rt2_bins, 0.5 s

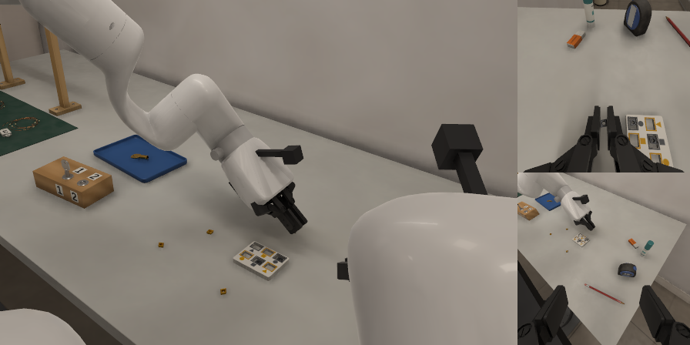R 353 -328 274, 57 57 -59, 70 -72 -1, 89. L 567 -18 64, 12 -76 -64, -99 -14 -1, 8. Camera 9 -445 556, 64 58 -50, 68 -73 2

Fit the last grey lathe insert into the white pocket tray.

0 128 128 128 128 128 128 0 95 155 115 128 128 123 236
